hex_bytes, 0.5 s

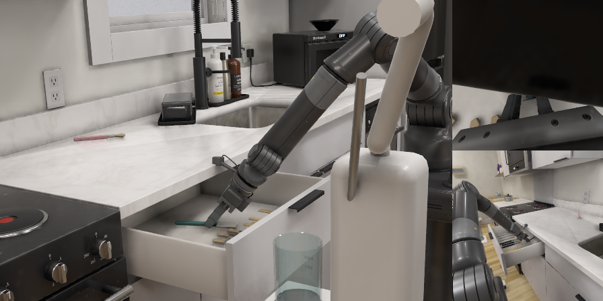R -62 559 1491, -64 76 14, 22 0 98, 26. Camera 574, -1 24 97, 100 4 0

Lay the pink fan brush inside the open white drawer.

84080D57A800800800911
